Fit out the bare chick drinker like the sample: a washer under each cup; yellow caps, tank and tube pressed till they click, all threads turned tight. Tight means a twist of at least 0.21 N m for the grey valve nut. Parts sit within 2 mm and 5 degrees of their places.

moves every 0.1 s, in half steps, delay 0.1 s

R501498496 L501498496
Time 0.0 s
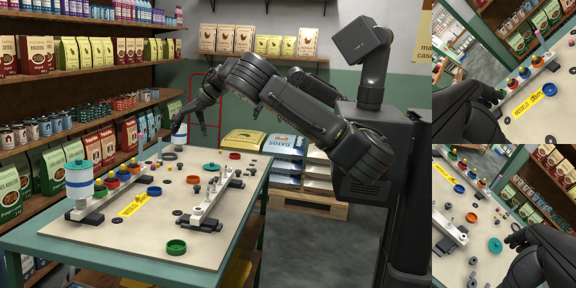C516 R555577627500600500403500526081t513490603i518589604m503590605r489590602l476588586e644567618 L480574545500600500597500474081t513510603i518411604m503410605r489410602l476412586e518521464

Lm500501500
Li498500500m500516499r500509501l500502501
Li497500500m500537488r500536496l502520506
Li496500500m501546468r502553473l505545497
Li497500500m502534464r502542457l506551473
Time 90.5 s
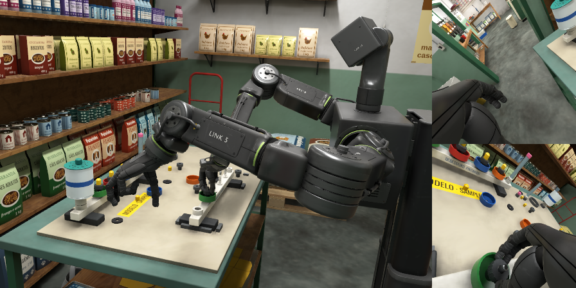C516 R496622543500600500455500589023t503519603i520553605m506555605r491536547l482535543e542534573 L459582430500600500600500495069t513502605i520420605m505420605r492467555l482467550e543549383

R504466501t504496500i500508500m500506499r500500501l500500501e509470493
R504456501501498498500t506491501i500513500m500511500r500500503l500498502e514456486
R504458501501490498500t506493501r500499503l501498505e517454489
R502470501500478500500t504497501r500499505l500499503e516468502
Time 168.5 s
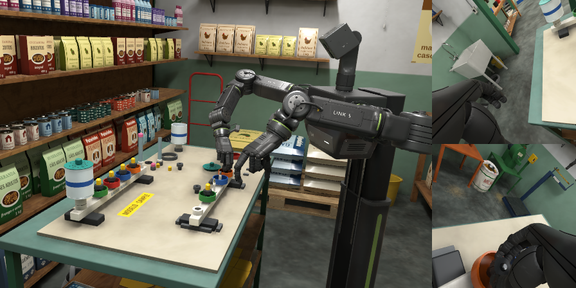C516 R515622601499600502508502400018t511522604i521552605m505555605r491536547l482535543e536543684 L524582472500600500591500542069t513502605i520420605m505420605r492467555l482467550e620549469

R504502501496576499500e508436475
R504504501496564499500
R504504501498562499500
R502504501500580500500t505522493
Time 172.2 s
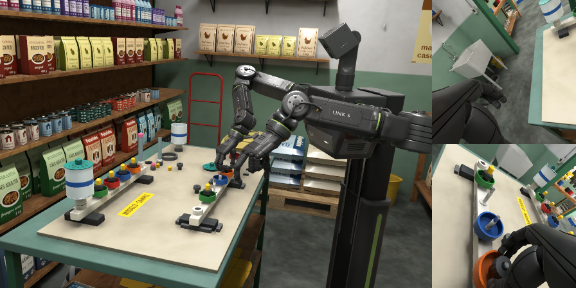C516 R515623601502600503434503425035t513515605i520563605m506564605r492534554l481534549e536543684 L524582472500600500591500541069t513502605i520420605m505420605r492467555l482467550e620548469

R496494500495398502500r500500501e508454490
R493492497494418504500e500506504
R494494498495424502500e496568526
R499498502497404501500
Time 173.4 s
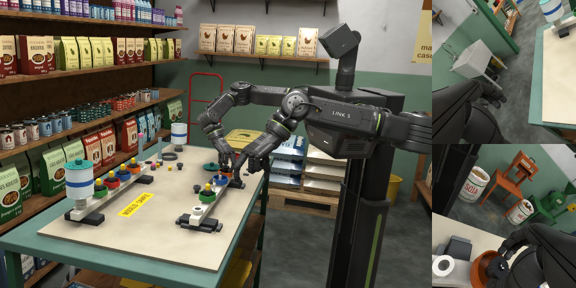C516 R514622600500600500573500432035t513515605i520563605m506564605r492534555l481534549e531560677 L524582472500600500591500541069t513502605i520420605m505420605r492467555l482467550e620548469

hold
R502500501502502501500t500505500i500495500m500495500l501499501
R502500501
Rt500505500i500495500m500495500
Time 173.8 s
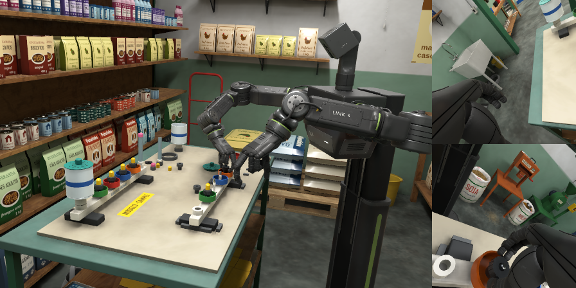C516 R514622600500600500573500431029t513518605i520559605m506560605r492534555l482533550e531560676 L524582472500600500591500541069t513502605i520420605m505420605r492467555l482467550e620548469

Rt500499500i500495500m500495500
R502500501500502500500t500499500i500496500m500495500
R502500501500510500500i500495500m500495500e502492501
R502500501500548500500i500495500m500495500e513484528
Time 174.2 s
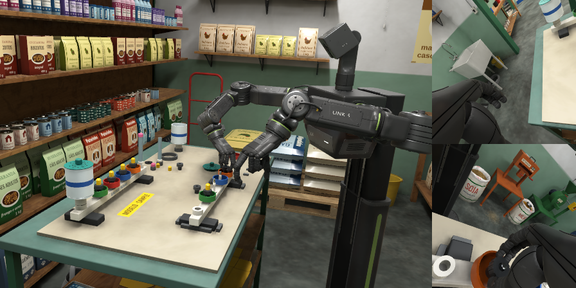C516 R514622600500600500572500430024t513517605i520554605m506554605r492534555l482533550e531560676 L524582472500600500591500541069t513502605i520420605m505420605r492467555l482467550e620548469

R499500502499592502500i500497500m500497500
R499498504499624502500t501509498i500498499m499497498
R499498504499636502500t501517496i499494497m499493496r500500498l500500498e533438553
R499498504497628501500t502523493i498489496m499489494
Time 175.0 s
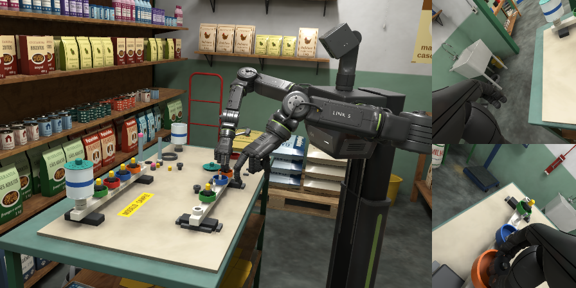C516 R514623600501600502463503407019t511521604i520552605m506554606r492534552l483534547e537547688 L524582471500600500591500541069t513502605i520420605m505420605r492467555l482467550e620548469

R499496504497640503500t504520494r500500498l500500498
R499496504496654505500e464534439
R499496502498658506500t504519494m498486494r500500498l500500498e449486393
R501496503498658506500e449430349
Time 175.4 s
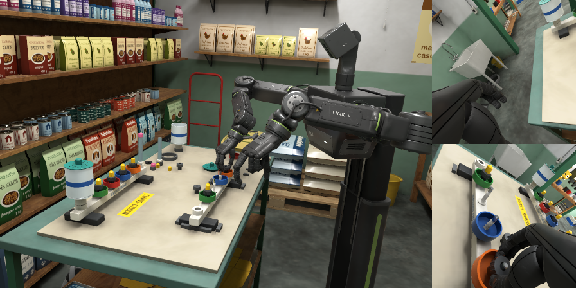C516 R514623600502600500404502471019t512521604i520553605m505554606r492534549l482534544e533554682 L524582472500600500591500541069t513502605i520420605m505420605r492467555l482467550e620548469

R501496503500642504500e464392332
R500494504502612505500m500487494r500501499l500501499e484396352
R500494504502584505500e499420382
R502494505503564503500e505444410
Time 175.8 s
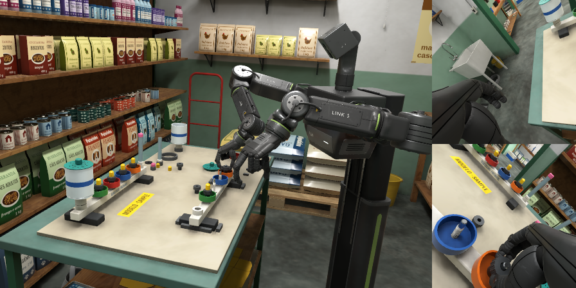C516 R513623600500600500404500528019t512521604i520553605m505554605r492535548l482534543e529539659 L524582472500600500591500541069t513502605i520420605m505420605r492467555l482467550e620549469

R502496505502556501500e508458424
R503496503502554501500r500501499l500501500e509466433
R503496503500568500500e512470425
R503496503500598500500e518468410
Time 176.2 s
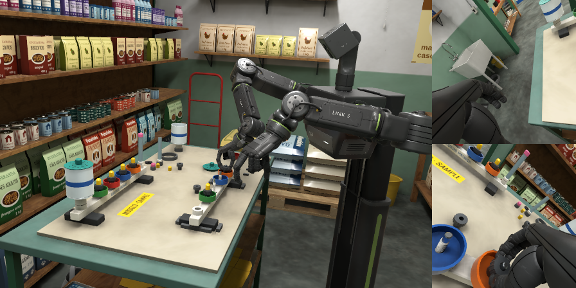C516 R513623601500600500418500557019t513521604i520553605m505554605r492535547l482535543e530533647 L524582472500600500591500541069t513502605i520420605m505420605r492467555l482467550e620549469

R502496505500626500500e523470397
R505496504502646501500e524480398
R504494501501630503500e520490420
R504494501499588502500
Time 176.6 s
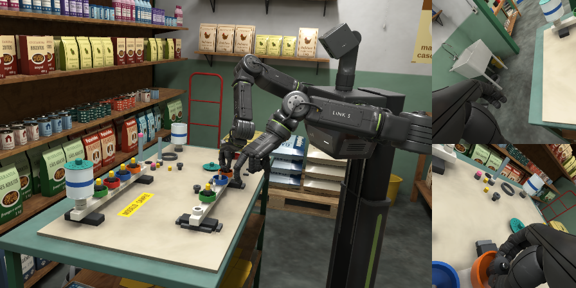C516 R514623601500600501476499597019t513521604i520552605m505553605r492536547l482535543e534529632 L524582471500600500591500542069t513502605i520420605m505420605r492467555l482467550e620548469

hold
hold
hold
hold
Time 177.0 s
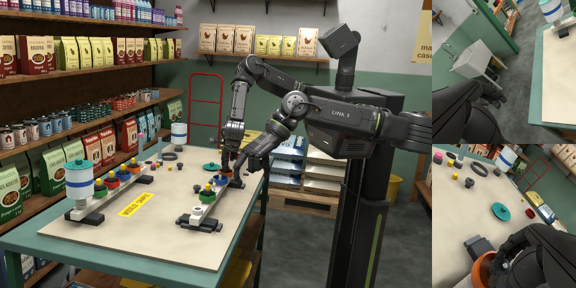C516 R514623601499600500495500600019t513521604i520552605m505554605r492536547l482535543e534529630 L524582472500600500591500541069t513502605i520420605m505420605r492467555l482467550e620548469

R504496501501498498500t501516496i499492498m500490496e505494491
R504496501501490498500t500506499i500497499m500496499e509488488
R504496501501452498500t500499500i500501500m500501500
R501496503500406500500t500499500e518462503
R501498503501368498500t500498500i499501500m500501500e509466533
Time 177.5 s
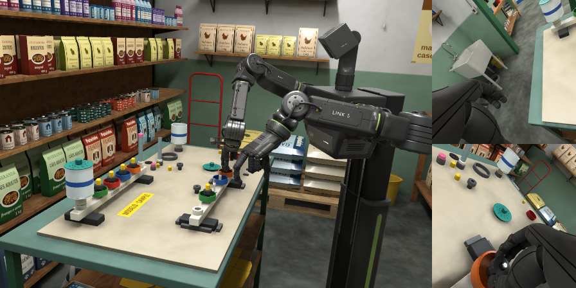C516 R514622601500600500482500598022t513520604i520554605m505555606r492536547l482535543e536526629 L524582472500600500591500541069t513502605i520420605m505420605r492467555l482467550e620548469

R501498503501350498500t499498500i500502500m500502500e490488576
R502498501499346497500t499496500i500506500m500506500r500500501l500500501e473514620
R502500501498346499500t499496500i500508500m500507500r500500503l500498502e475522636
R503500499496346499500t500498500m500506499r500499503l501497503e478546663
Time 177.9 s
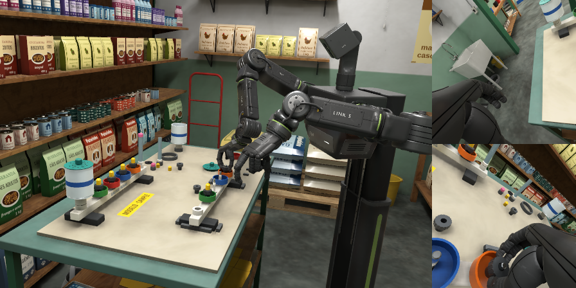C516 R513622601501600501416500555030t513516604i520558605m505559606r492535548l481535543e534525644 L524582472500600500591500541069t513502605i520420605m505420605r492467555l482467550e620548469

R505500498496344500500i500503500r500499505l500499503e488576693
R505498498496344500500l500500503e502606711
R502498501497344501500r500499504l500500502e521616697
R500498506497348503500r500500502e535602659
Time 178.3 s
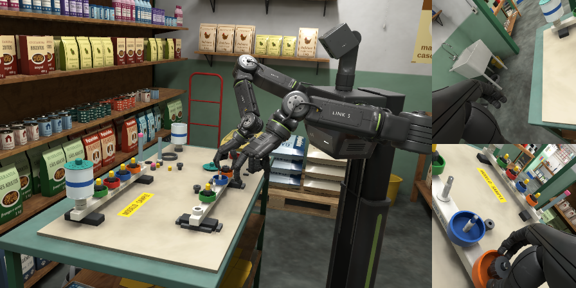C516 R514622600503600501404503472036t513515604i520563605m505564605r492534553l482533547e533538673 L524582472500600500591500541069t513502605i520420605m505420605r492467555l482467550e620548469

R500500506497350501500r500500502l501499502e533548598
R500498504496368500500
R497496501493388502500e509490510
R494494498493404502500t500501500e501528513
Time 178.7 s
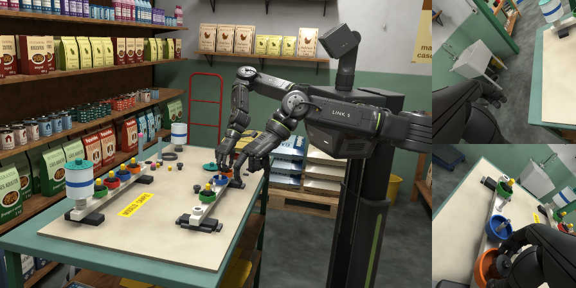C516 R515623601502600503455504411036t513515604i520563605m505564605r492534556l482532549e537542685 L524582472500600500591500541069t513502605i520420605m505420605r492467555l482467550e620548469

R494496498496404500500
R499498502496388499500
R503498503496370499500
R507496503494356498500
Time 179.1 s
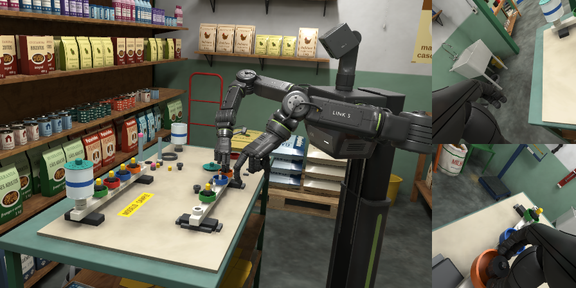C516 R514623601500600503509503400035t513515604i520563605m505564605r492534556l482532550e535554686 L524582472500600500591500541069t513502605i520420605m505420605r492467555l482467550e620548469

R509494499494362498500
R507496498494402498500e469530436
R504498500496446499500
hold
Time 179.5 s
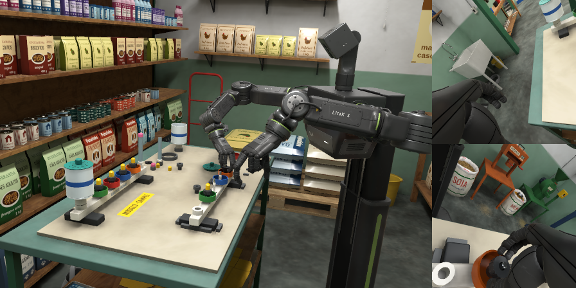C516 R514622600500600500570500428035t513516604i520563605m505564605r492534556l482532550e531560677 L524582472500600500591500541069t513502605i520420605m505420605r492467555l482467550e620548469

hold
hold
R501498503502500501500t500501500i500499500
Rt500505500i500495500m500496500
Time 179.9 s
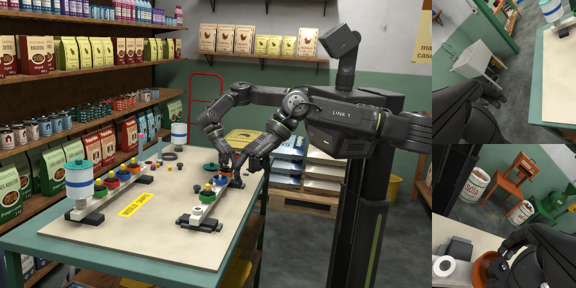C516 R514622600501600500573499432035t513516604i520563605m505564605r492534556l482532550e531560676 L524582472500600500591500541069t513502605i520420605m505420605r492467555l482467550e620548469

R502500501501502503500
R502500501t500504500i500495500m500496500
Rt500499500i500495500m500496500
R502498501500508500500i500495500m500496500
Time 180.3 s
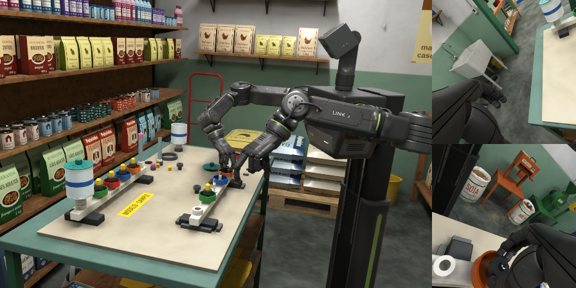C516 R514622600500600500572501431026t513519605i520556605m505559605r492534556l482532550e531560677 L524582472500600500591500541069t513502605i520420605m505420605r492467555l482467550e620548469

R502500501500548500500i500495500m500496500
R499500502500592500500m500496500e526478555
R499500504499624502500i499500500m500496500
R499498504499636502500m500496500
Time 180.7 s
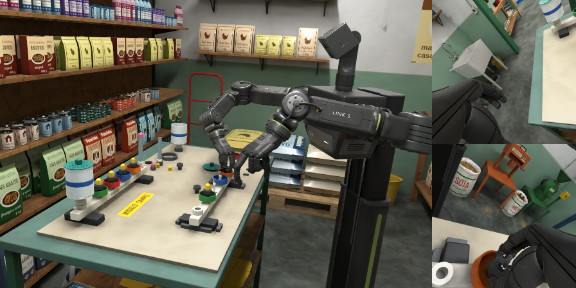C516 R514623600499600502550502413024t513518605i520554606m505554605r492534556l482532550e534557683 L524582472500600500591500541069t513502605i520420605m505420605r492467555l482467550e620548469

R501496503497630501500t500506499i499495499m500498499
R502496501496618500500t501515497i499490497m500494497r500500498l500501499e518446520
R504496501496610500500t502522494i499486496m500490496l500500498e512480513
R503498503497614501500t502521493i498487495m499489495r500500497
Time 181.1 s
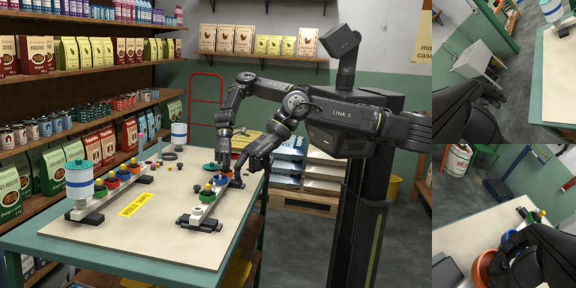C516 R514623600500600503481503402021t512521604i520554606m505554605r492534555l482533549e537549688 L524582472500600500591500541069t513502605i520420605m505420605r492467555l482467550e620548469

R501496503497628503500t503521493i498486495m499488495l501500498
R499496502496642505500m499487495r500500498l501500498
R497494501496652505500r500500498e461528435
R499496502496656505500t504520494r500500498l500500498e449480388
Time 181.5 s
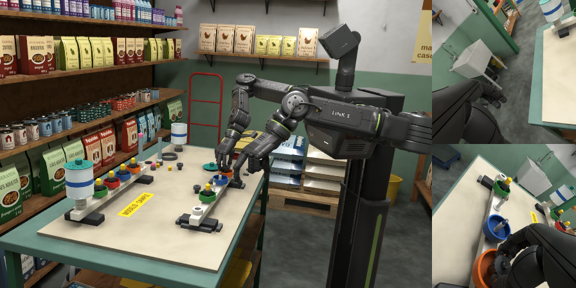C516 R514623600501600502423502437019t511522604i522553605m505555605r492534552l483533546e535555685 L524582472500600500591500541069t513502605i520420605m505420605r492467555l482467550e620549469

R499496502499658504500e450420341
R501496503500658504500t504521493r499500498l500500498e468370305
R500494504505658504500e493364291
R502494507505658504500t506521493i496488496r500500498l500501499e516386304
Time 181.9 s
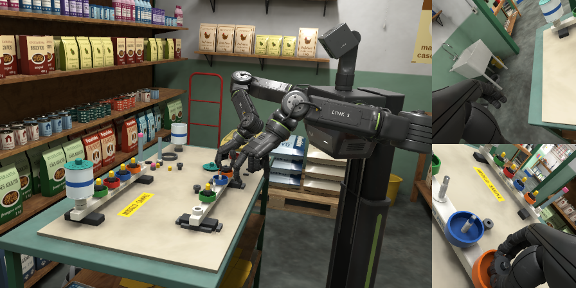C516 R514623600502600499402502517018t511522604i522552605m505555605r492534550l483533544e529540659 L524582472500600500591500541069t513502605i520420605m505420605r492467555l482467550e620548469

R502494507505660504500e527424330
R502494507503660503500e531454360
R504494506502658501500e528476384
R503494503502628501500m500489495r500501499l500501499e521488418
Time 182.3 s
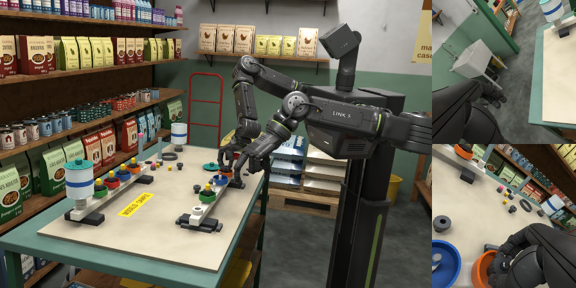C516 R514623601500600500450500587019t514521604i520552606m505553605r492534548l482534544e533530635 L524582471500600500591500542069t513502605i520420605m505420605r492467555l482467550e620549469

R504494501502580501500
hold
R504494501500512500500
Rt502519494i499489496m500491496r499501499l500501500
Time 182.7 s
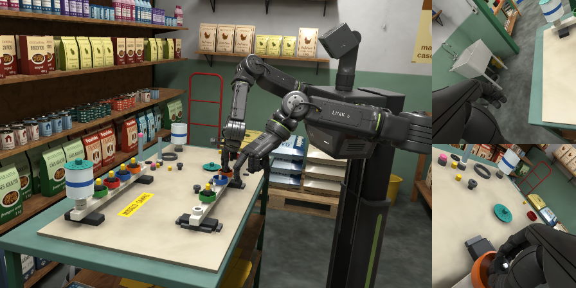C516 R514623601499600501493499600019t514521604i520552606m505553605r492535548l482534543e534529629 L524582472500600500591500541069t513502605i520420605m505420605r492467555l482467550e620548469

Rt501516496i499491497m500493497
Rt501511497i499493498m500495498
Rt500503499i499498499m500498499r501500500l500499500e505496493
R504496501498488499500t500499500i499500500m500500499r501499501
R502496501498448499500t500499500i499501500m500501500e515474495
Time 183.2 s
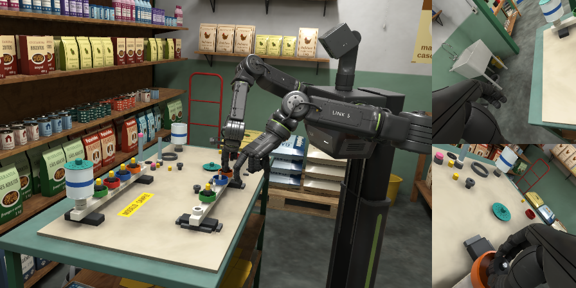C516 R514623601500600500494500600021t514520604i520553606m505554606r492535547l482535543e535528629 L524582472500600500591500541069t513502605i520420605m505420605r492467555l482467550e620549469

R502498501498402499500t500499500i499502500m500501500
R501500503501366498500t500498500i500502500m500502500e508468535
R501500503501350498500t500494500i500508500m500507500r500500501l501500501e486494580
R502500501500346500500t499494500i500509499m500509499l501499504e473516620
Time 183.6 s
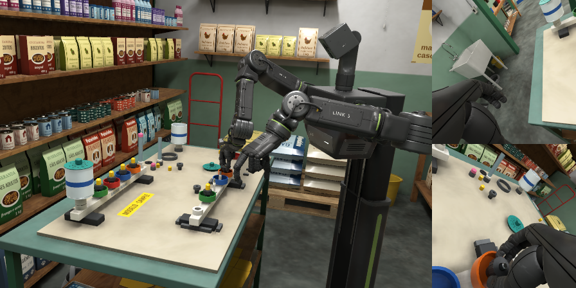C516 R514622601500600500445500583026t514518604i520556606m505557606r492535548l482534543e536523633 L524582472500600500591500541069t513502605i520420605m505420605r492467555l482467550e620548469

R500498500497346501500t499498500i500506499m500506499r499499505e475524636
R503500499497346501500t499501500m500502500r499499504e479548666
R505498498497346501500e488578691
R505498498497346501500r500500502l500500501e502608705
